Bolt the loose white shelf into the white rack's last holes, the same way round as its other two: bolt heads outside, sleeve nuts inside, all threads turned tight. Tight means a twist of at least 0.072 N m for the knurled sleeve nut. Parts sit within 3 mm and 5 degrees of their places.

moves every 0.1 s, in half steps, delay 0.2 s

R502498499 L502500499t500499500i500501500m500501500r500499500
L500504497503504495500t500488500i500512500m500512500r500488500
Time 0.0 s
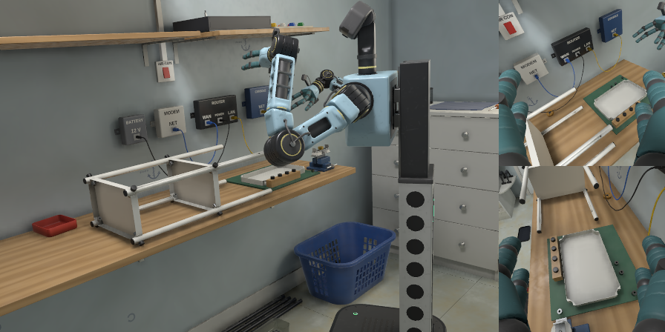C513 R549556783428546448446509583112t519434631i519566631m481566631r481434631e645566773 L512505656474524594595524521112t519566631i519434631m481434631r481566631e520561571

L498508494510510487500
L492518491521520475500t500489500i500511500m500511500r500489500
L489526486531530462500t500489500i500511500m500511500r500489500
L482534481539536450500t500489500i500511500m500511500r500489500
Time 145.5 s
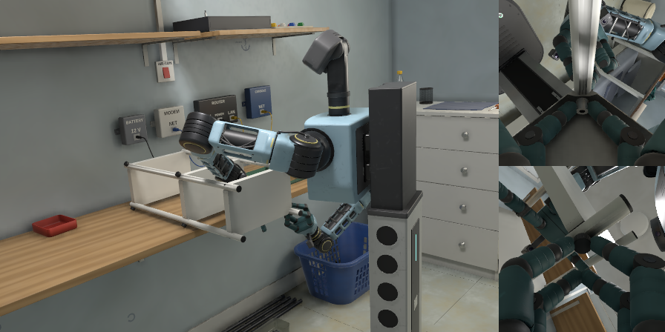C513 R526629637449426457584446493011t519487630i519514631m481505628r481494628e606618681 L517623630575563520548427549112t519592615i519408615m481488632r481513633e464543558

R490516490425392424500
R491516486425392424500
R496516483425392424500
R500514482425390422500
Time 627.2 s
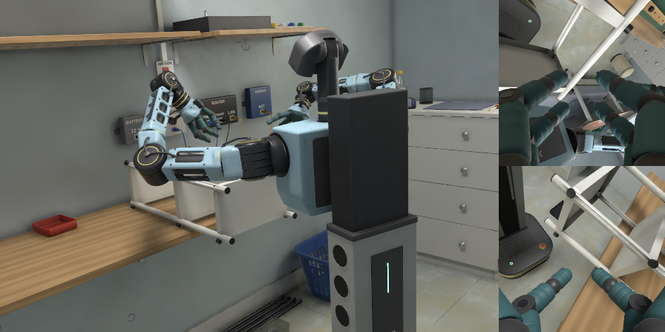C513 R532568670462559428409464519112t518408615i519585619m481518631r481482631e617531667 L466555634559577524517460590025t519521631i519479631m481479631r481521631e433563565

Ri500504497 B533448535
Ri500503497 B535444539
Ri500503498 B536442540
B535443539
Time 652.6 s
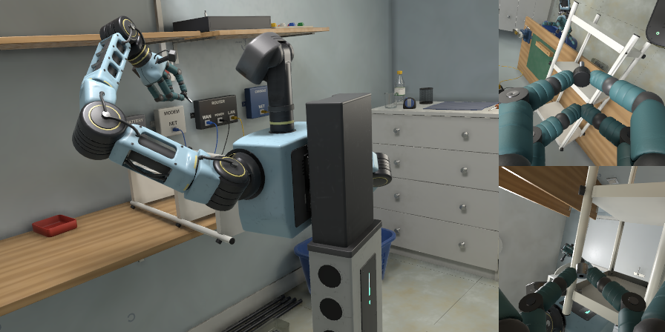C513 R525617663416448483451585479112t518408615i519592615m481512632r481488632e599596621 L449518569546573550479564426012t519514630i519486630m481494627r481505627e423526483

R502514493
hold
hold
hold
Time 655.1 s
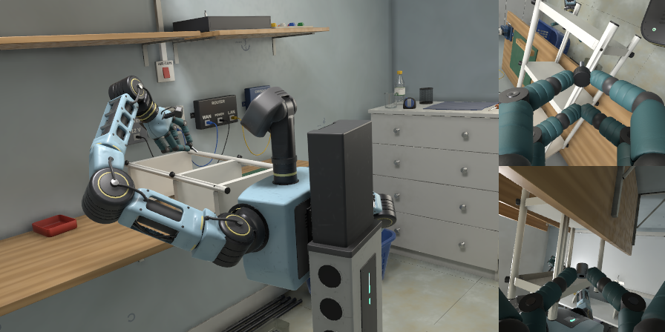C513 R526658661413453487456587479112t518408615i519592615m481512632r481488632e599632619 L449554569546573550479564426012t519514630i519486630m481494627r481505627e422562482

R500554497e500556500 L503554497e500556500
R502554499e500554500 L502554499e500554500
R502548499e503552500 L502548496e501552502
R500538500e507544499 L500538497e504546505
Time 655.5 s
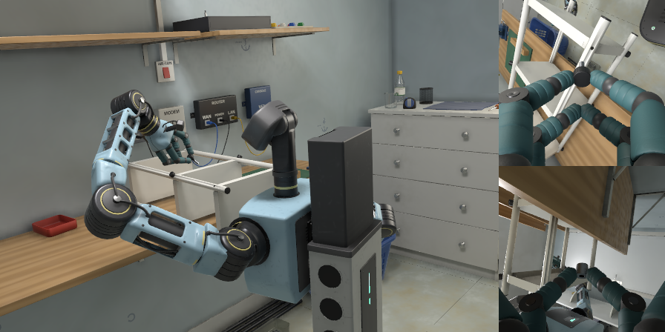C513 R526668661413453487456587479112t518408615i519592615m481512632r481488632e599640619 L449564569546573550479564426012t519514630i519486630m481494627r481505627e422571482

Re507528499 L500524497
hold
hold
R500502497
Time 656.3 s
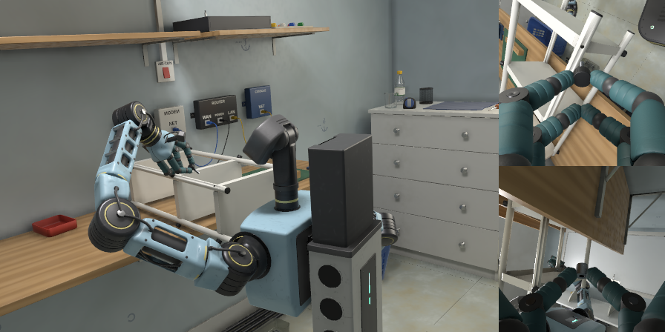C513 R525672661413453487456587479112t518408615i519592615m481512632r481488632e600646619 L449568569546573550479564426012t519514630i519486630m481494627r481505627e423577483

R463486461496488514500 L507500499496494498500e517480486
R432476429491478523500 L512500498492488496500e532462479
R410466406487472531500 L514500501489484496500e544450474
R395458387484466534500 L517502502488480495500e552442473
R390454378482464535500 L517504504488482495500e555446476
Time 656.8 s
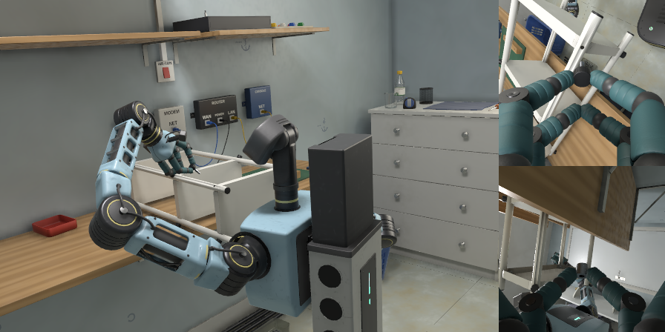C513 R517669653419444482449581472112t518408615i519592615m481512632r481488632e598649619 L451568569545574550483561423012t519514630i519486630m481494627r481505627e427572480

R389450374484462534500 L511516507502500499500e532472479
R389448374484464531500 L507528512515518506500
R390444373484464528500 L512542518519524508500
R392440371486464527500 L522548523
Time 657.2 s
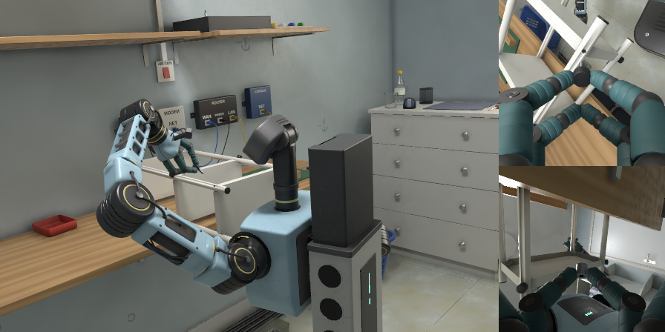C513 R500662635436428474442568454112t518408615i519592615m481512632r481488632e590659617 L453570571544575549486560421012t519514630i519486630m481494627r481505627e432566477

R395438372486466524500e422560484 L527544524
R399434373487466521500e418556485 L528534521
R413428388488472517500 L520522512
R432418408493478514500
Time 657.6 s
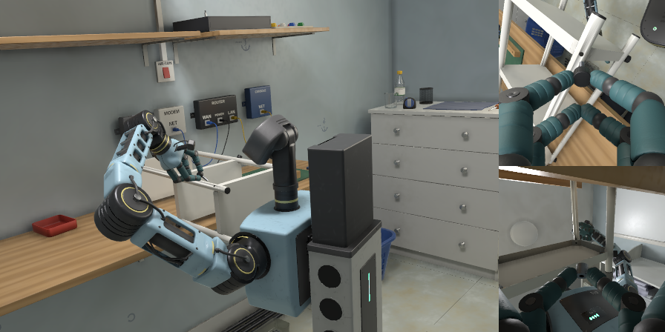C513 R484652616452417471443555439112t518408615i519592615m481512632r481488632e578669614 L456577575546573550479564426012t519514630i519486630m481494627r481505627e431568477

R465404448499490511500 L506504501
R497392484504502507500
R519384513505512506500
R529382526505516506500e534478516
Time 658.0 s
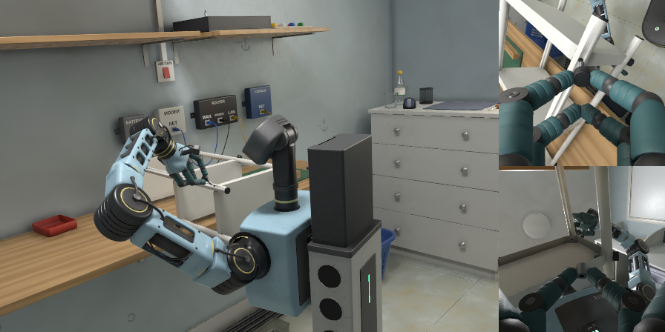C513 R476641605461413470445549432112t518408615i519592615m481512632r481488632e572672613 L457578575546573551479564426012t519514630i519486630m481494627r481505627e431568477

R530382527506516508500
R527384524506516511500
R517392512504512515500
R505404496502506519500
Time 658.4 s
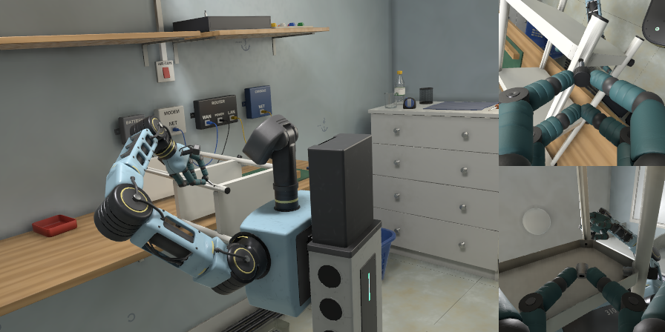C513 R479623609461413470438549439112t518408615i519592615m481512632r481488632e577669615 L457578575546573551479564426012t519514630i519486630m481494627r481505627e431568477

R489416480500500526500
R477426469501496530500
R471434462503494532500e397530507
R469438456506492529500e396522512
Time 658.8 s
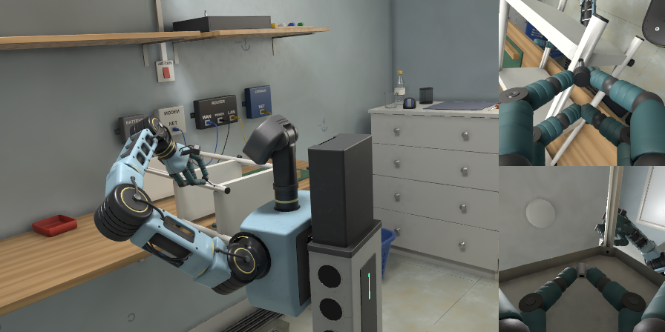C513 R480608608469410469432543441112t518408615i519592615m481512632r481488632e569673616 L457578575546573551479564426012t519514630i519486630m481494627r481505627e431568477

R469448453514490520500 Li501519491
R472456450526486510500
R474470449542484494500
R477482449554482481500
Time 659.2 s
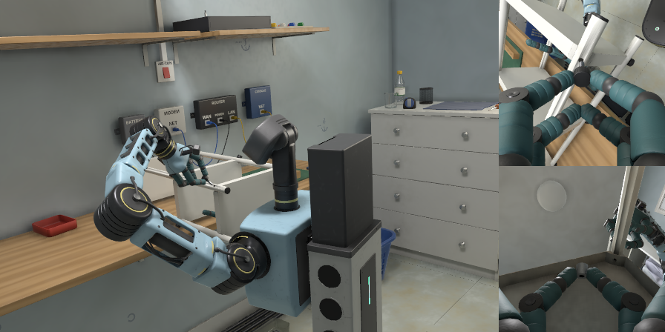C513 R475598601485408463429536440112t518408615i519592615m481512632r481488632e554675619 L457578575546573551479564426012t519514630i519486630m481494627r481505627e431568477

R482490456555484476500
R485496463548488476500
R491498476533492483500
R497500487
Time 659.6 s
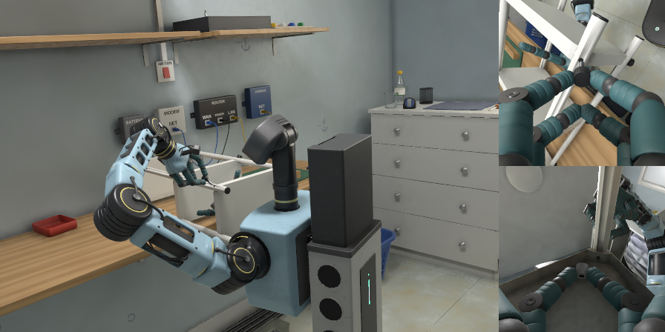C513 R471596593482423439439558446112t518408615i519592615m481512632r481488632e551668633 L457578575546573551479564426012t519514630i519486630m481494627r481505627e431568477

hold
hold
hold
hold
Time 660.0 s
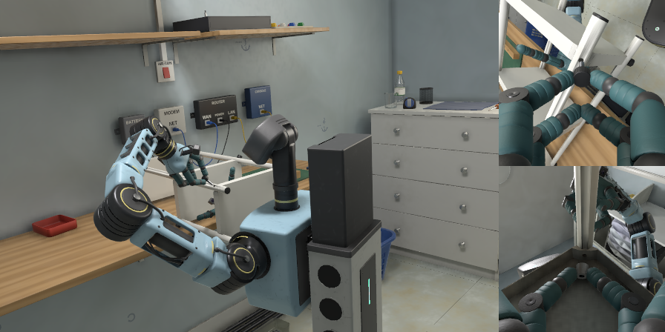C513 R470596591480429433442564450112t518408615i519592615m481512632r481488632e551665637 L457578575546573551479564426012t519514630i519486630m481494627r481505627e431568477

hold
hold
L503500500
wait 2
Li501519491
Li501519491
Li501519491
Li501519491
R502498499 L502498499499496506500i501519491
R501496494 L503496500499490514500i501519491
R499494493 L504496499500486518500i501519491
R498492491 L506498501i501519491
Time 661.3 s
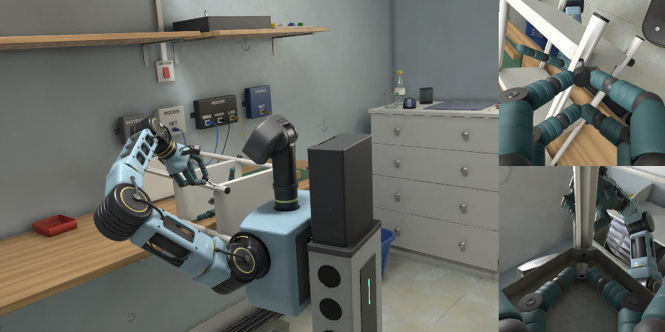C513 R470596591480429433442564450112t518408615i519592615m481512632r481488632e551665637 L457578576544574551479564426012t519514630i519486630m481494627r481505627e431567477

R498492491 L506500501i501519491
L505504503i501519491
R499494496 Li501519491
R500496497 Li501519491
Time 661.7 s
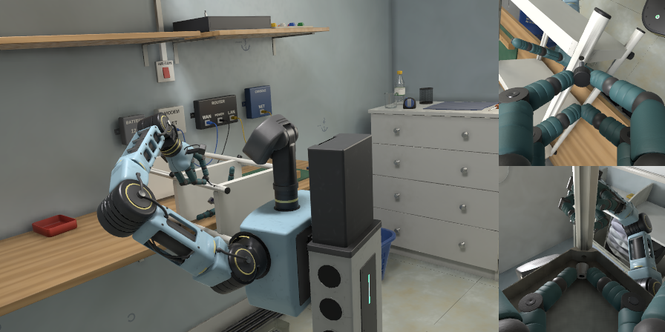C513 R470595590480429433442564450112t518408615i519592615m481512632r481488632e550665637 L458578576537577553479562425012t519514630i519486630m481494627r481505627e433566476

Li501519491
R502498499497500500500 Li501519491
R502500499 Li501519491
Li501519491
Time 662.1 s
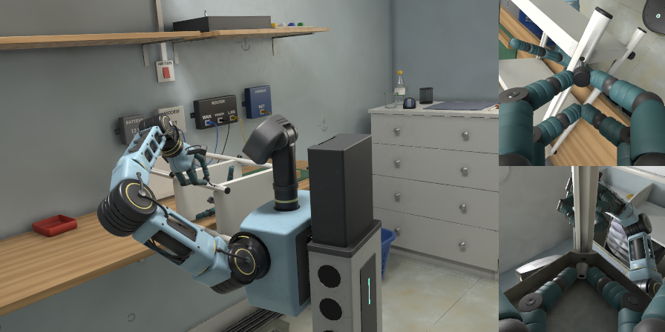C513 R470594590480429433442564450112t518408615i519592615m481512632r481488632e550665637 L458579576536577553479562425012t519514630i519486630m481494627r481505627e433566476

Li501519491
L502500499i501519491
L502502499502502499500i501519491
L504504499i501519491
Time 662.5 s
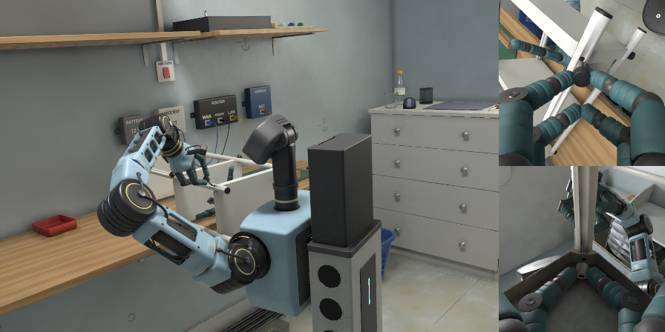C513 R470595590480428434442564449112t518408615i519592615m481512632r481488632e550665636 L458579576536577553479562425012t519514630i519486630m481494627r481505627e433566476

L506504501i501519491
L507506502i501519491
L507506505t499489496i501519491
L505506503i501519491
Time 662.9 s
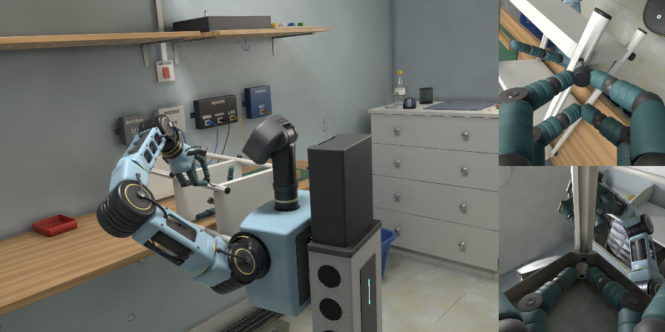C513 R470595590480428434442564449112t518408615i519592615m481512632r481488632e550665636 L458580577537576553478563425012t519514630i519486630m481494627r481505627e433566476

L504504502i501519491
Lt500489496i501519491
Li501519491
hold
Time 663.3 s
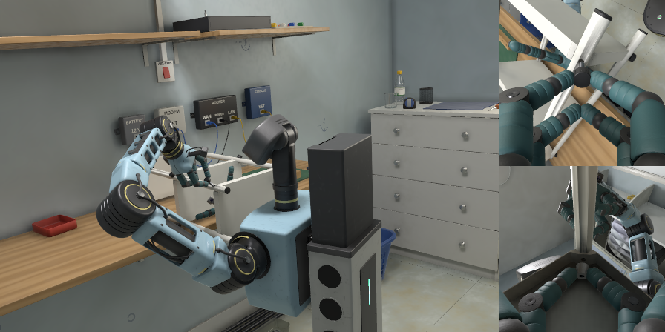C513 R470595590480428433442564449112t518408615i519592615m481512632r481488632e550665636 L459580577537576553478563425012t518514630i519486630m481494627r481505627e433566477

hold
L502498499
L499496498
L496492495
L495490494
L495490494
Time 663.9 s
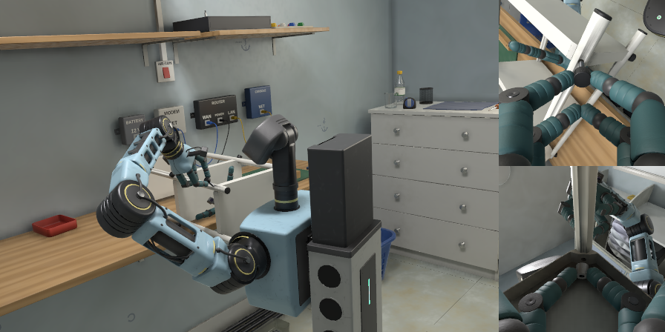C513 R470595590480428434442564449112t518408615i519592615m481512632r481488632e550665636 L458579577537576553478563425012t518514631i519486630m481494627r481505627e433566476

L498494494498500501500
L500498497
L503500500
L504502502498502501500
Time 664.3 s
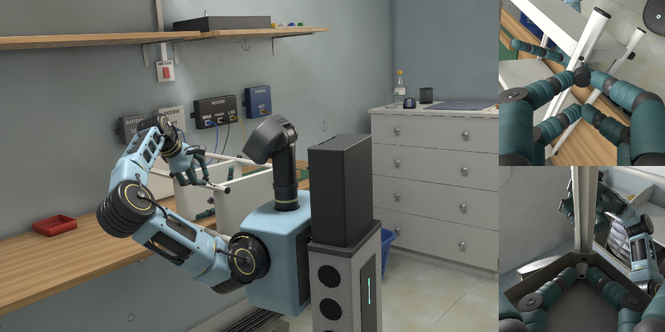C513 R470595590480428434442564449112t518408615i519592615m481512632r481488632e550665636 L458579576537576553478563425012t518514631i519486630m481494627r481505627e433566476

hold
hold
L502500499500500500500
hold
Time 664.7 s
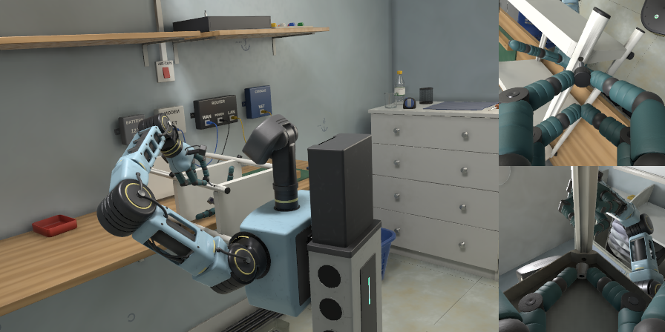C513 R470595590480428434442564449112t518408615i519592615m481512632r481488632e550665636 L458579576537577552477562425012t518514631i519486630m481494627r481505627e433566477

hold
L501502502498506491500
L504504505494512484500
L505506506494512484500
L505508506
L507508505
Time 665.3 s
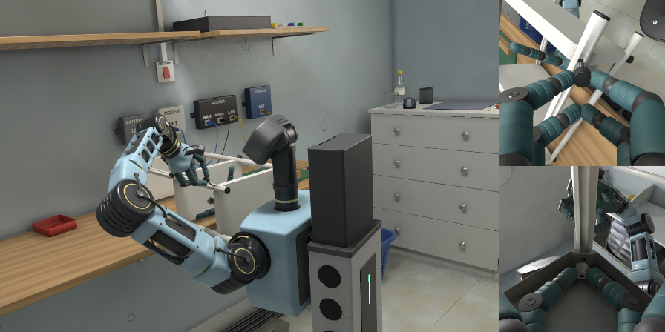C513 R470595590480428434442564449112t518408615i519592615m481512632r481488632e550665636 L458580577545575548478562424012t518514631i519486630m481494627r481505627e431567479

R503498497 L508506504
hold
hold
hold
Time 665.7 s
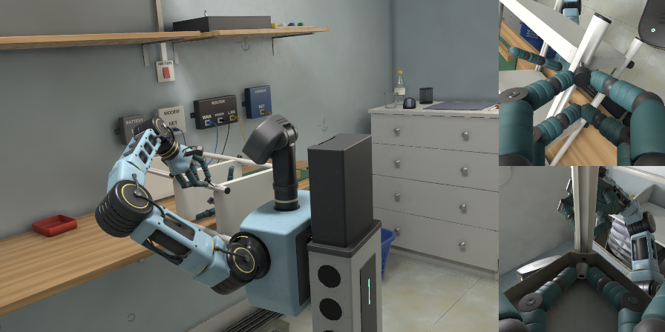C513 R470594590480428434442564449112t518408615i519592615m481512632r481488632e550665636 L459581578546575548478562424012t518514631i519486630m481494627r481505627e431567480

hold
L506504501
L508508504
L509510505
L511512507
L509510508
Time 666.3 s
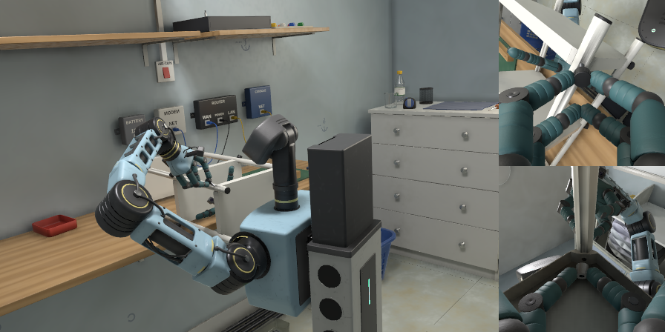C513 R470594590480428434442564449112t518408615i519592615m481512632r481488632e550665636 L460582578546575548478562424012t518514631i519486630m481494627r481505627e431567480

L509510508
L508510506
L509510505
hold
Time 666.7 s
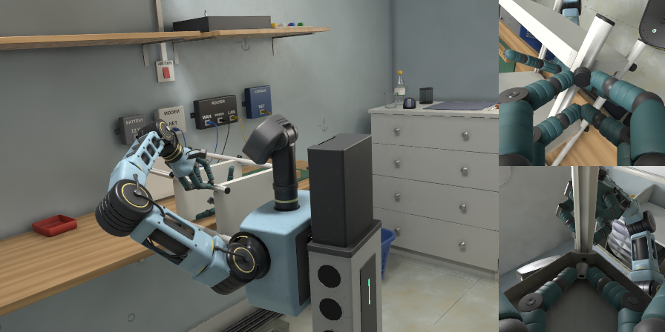C513 R470594590480428434442564449112t518408615i519592615m481512632r481488632e550665636 L461583579546575548478562424012t518514631i519486630m481494627r481505627e430567481

hold
hold
hold
R502498493 L503500500502502499500
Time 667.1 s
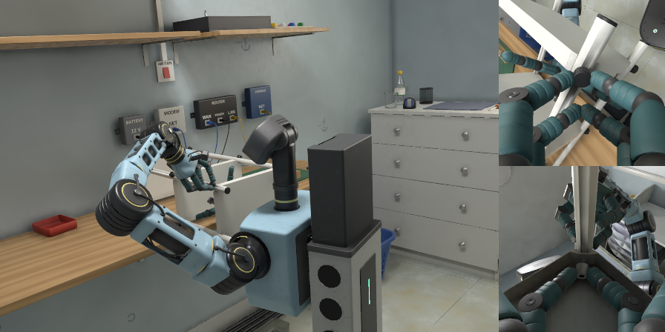C513 R470594590480428434442564449112t518408615i519592615m481512632r481488632e550665636 L462584580546575548478562424012t518514631i519486630m481494627r481505627e430567481

R502496490 L503502500
R501494489 Lt500488496i499518492
R500494490
R498494494
R498494494
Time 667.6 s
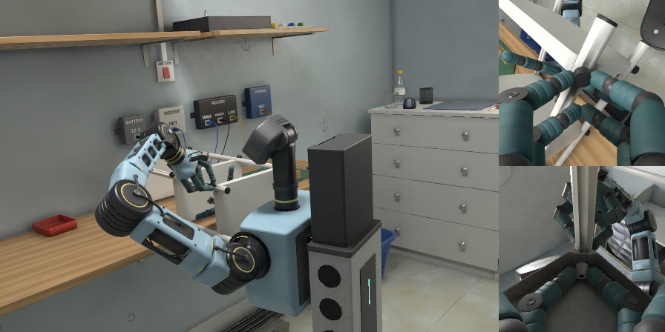C513 R470594589480428434442564449112t518408615i519592615m481512632r481488632e549665636 L462585580547574548478562425012t518514631i519486630m481494627r481505627e430567481

R497494497
R499494496
R499494496 Li499518492
R499496496 Li499518492
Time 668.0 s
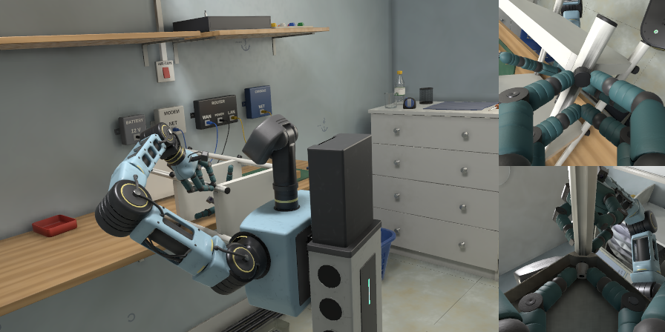C513 R469593588480428434442564449112t518408615i519592615m481512632r481487632e548665636 L462585580547574548478562425012t518514631i519486630m481494627r481505627e430567481

Li499518492
Li499518492
Li499518492
Li498518492
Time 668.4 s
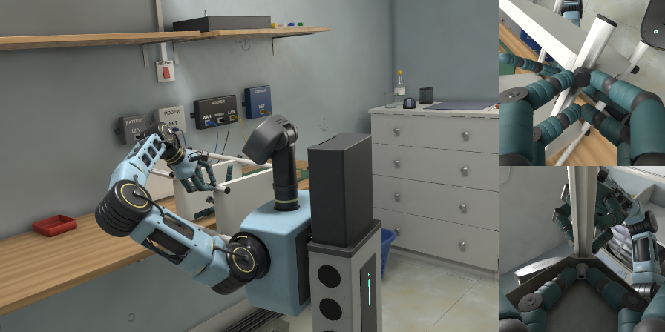C513 R469593588480428433442564449112t518408615i519592615m481511631r481487632e548665636 L462585580547574548477562425012t518514631i519486630m481494627r481505627e430567481

Li498518492
Li498518492
Li498518492
L504498502509512508500t501488495i498518492
L507494505530542527500i498518492
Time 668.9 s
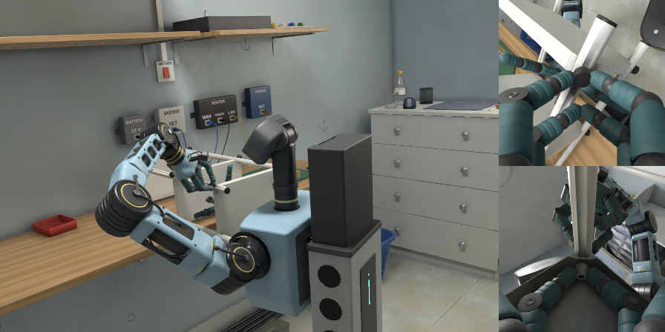C513 R469593588480428433442564449112t518408615i519592615m481511631r481487632e548665636 L462585580547574548477562425012t518514631i519486630m481494627r481505627e430567481

R500498497 L509490508553574549500i498518492
L512486508570596564500i498518492
L515484506578606570500i498518492e473530512
L517486502582608572500i498518492e473532512
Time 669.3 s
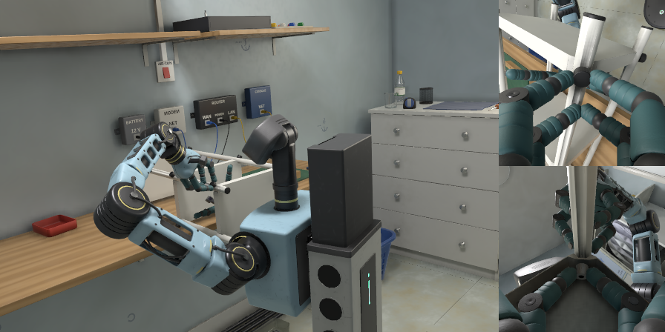C513 R469593588480428433442564449112t518408615i519592615m481511631r481487632e548665636 L463583581547573550440568458012t519514631i519486630m481494627r481505627e428570483

L520486499582610572500i498518492
L522490495582610572500i498518492
L521492491582610575500i498518492
L520494486584610574500i498518492
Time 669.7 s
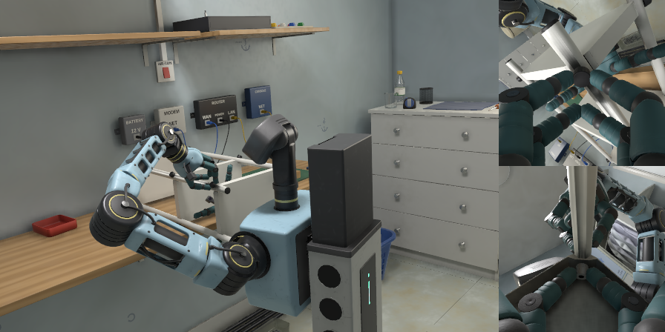C513 R469593588480428433442564449112t518408615i519592615m481511631r481487632e548665636 L465581582550569552414547520012t519514631i519486630m481494627r481505627e423575485

L519498485584610574500i498518492
R500496497 L516500482582610572500i498518492
L513504481582610572500i499518492
L511506478582610572500t499488495i499518492e480542519
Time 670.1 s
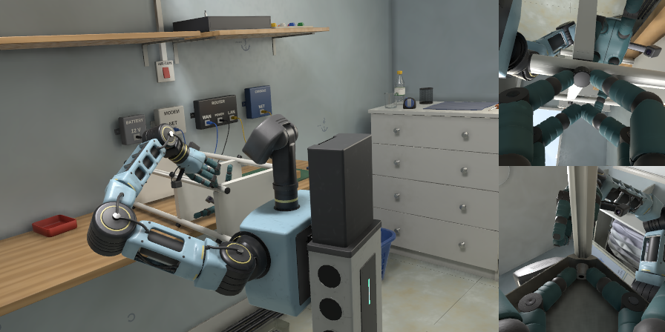C513 R469593588480428433442564449112t518408615i519592615m481511631r481487632e548665636 L468580580555566552436493576012t519514631i519486630m481494627r481505627e419582487

L506510479582610572500i499518492
L502514480582610572500i499518492
L499514483584610574500i499518492
L496516485584610574500i499518492
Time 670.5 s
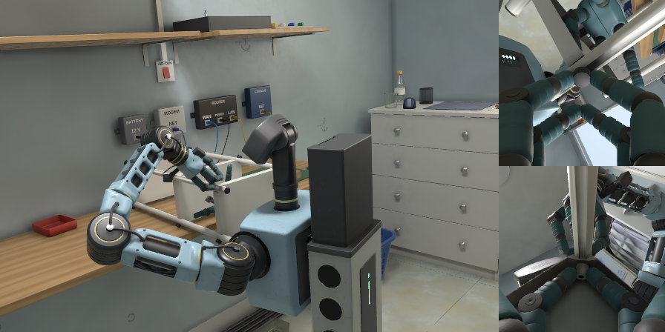C513 R469592587480428433442564449112t518408615i519592615m481511631r481487632e547665636 L469581576559566547498443582012t519514631i519486630m481494627r481505627e416588491

L493516488584610574500i499518492
L490516490581610573500i499518492
L488516495581610573500i499518492e494530536
L484514500581610573500i498518492e495530538
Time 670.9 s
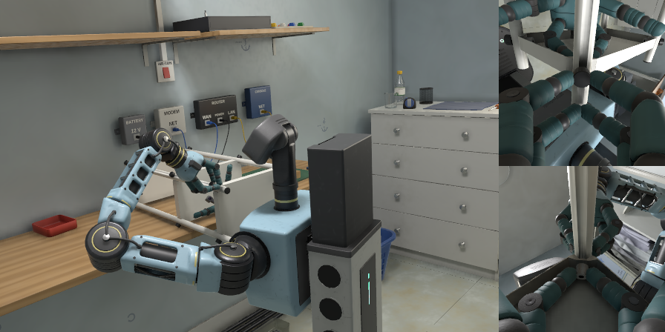C513 R469592588480428433442564449112t518408615i519592615m481511631r481487632e547665636 L467584574559569542566429525012t519514631i519486630m481494627r481505627e414595496

L484512503581610573500i498518492
L482510507582610575500i498518492
L483508511584610574500i498518492
L485504513584610574500i498518492
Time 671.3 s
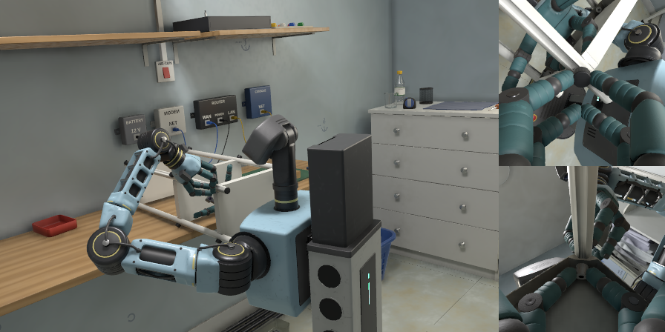C513 R469592588480428433442564449112t518408615i519592615m481511631r481487632e547665636 L465586574556573540582457463012t519514631i519486630m481494627r481505627e414599502

L487500516581610573500i498518492
L491496518581610573500i498518492
L492494519581610573500i498518492
L497492518582610575500i498518492e506516536
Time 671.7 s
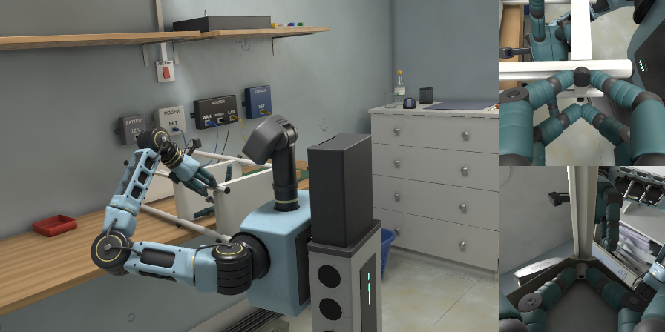C513 R469592588480428433442564449112t518408615i519592615m481511631r481487632e547665636 L462586577551575542543520412012t519514631i519486630m481494627r481505627e414603509

L498490517573598567500i498518492
L502492512551568546500i498518492
Li498518492
Li498518492
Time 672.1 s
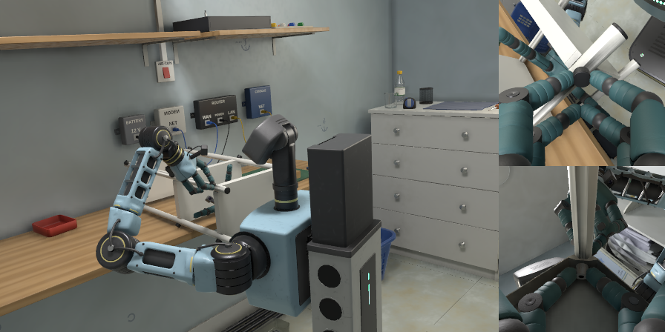C513 R469592588480428433442564449112t518408615i519592615m481511631r481487632e547665636 L462585580548575546488557419012t519514631i519486630m481494627r481505627e415605514

Li498518492
Li498518492
L502500499501500502500i498518492
Li498518492
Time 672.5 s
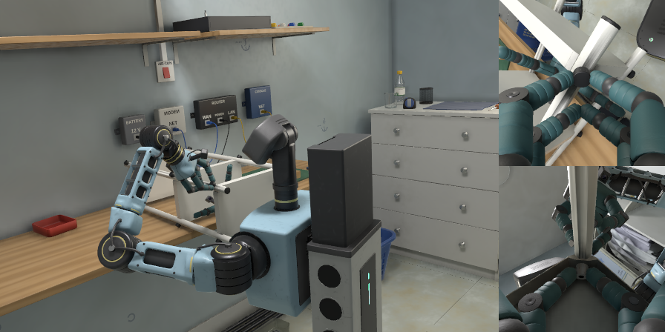C513 R469592588480428433442564449112t518408615i519592615m481511631r481487632e547665636 L462585580548575546484559421012t519514631i519486630m481494627r481505627e415605515

Li498518492
Li498518492
L500498497i498518492
L499496496i498518492
Li498518492
R503500497 L499494496i498518492
L499496496i498519492
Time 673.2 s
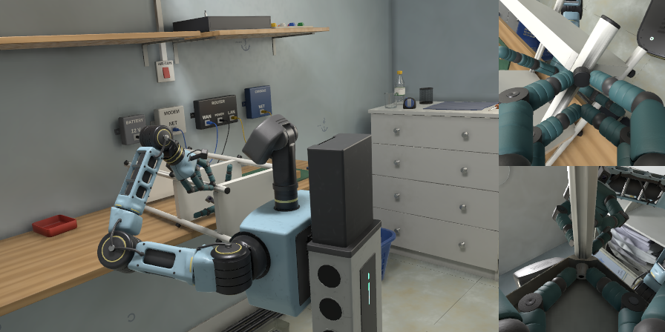C513 R469592588480428433442564449112t518408615i519592615m481511631r481487632e547665636 L461585580547575546484559421012t519514631i519486630m481494627r481505627e415605514

Li498519492
Li498519491
Li498519491
Li497519491
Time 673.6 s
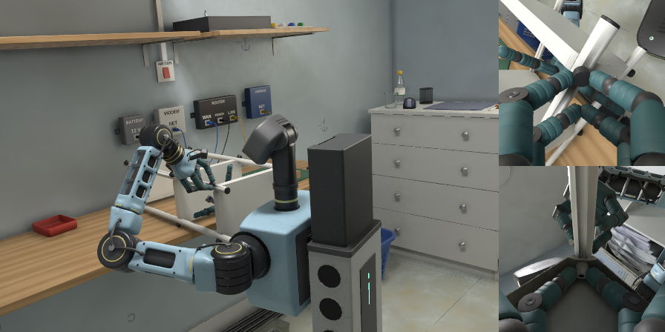C513 R469592587480428434442564449112t518408615i519592615m481511631r481487632e548665636 L461585580547575546484559421012t519514631i519486631m481494627r481505627e415605514

Li497519491
Lt500493497i498512495m500506497r500494497
Lt500499500i500502500m500501500r500499500
Lt500502500i500498500m500498500r500502500
Lt500504500i500496500m500496500r500504500
Lt500505500i500495500m500494501r500508501
Lt500505500i500495500m500491502r500510502
Lt500503500i500497500m500491503r500510503
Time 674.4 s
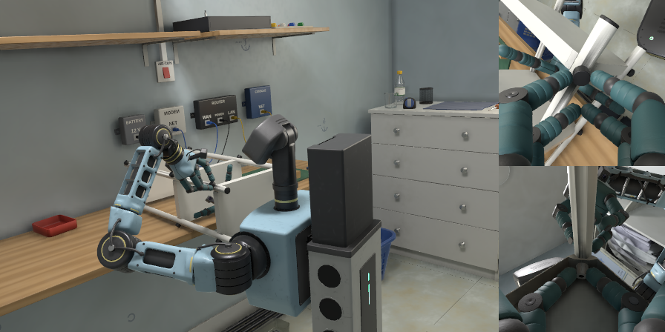C513 R469593587480428434442564449112t518408615i519592615m481511631r481487632e548665636 L461584579547575546484559421020t519518631i519482631m481490628r481509628e415605514

Li500499500m500493502r500507502
L502500496492486491500m500495502r500505502
L502506490473454473500r500503501
L504508486452422454500
